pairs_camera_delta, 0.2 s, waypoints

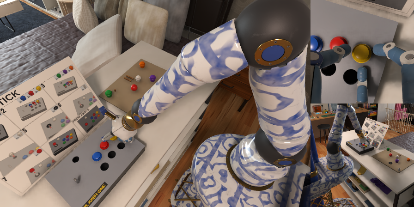R -157 119 679, -51 39 77, 69 -34 64, 42, tips 0 -29 147, 25 14 146, -25 15 146. Base. Camera 1505, 3 -62 -79

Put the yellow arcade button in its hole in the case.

position x=-1 y=-12 z=-13 grip=+5 thumb thumb_x=+0 thumb_y=+0 thumb_z=+0 index index_x=+0 index_y=+0 index_z=+0 middle middle_x=-5 middle_y=+3 middle_z=+1 | base forward=+0 left=+0 turn_left=+0.0
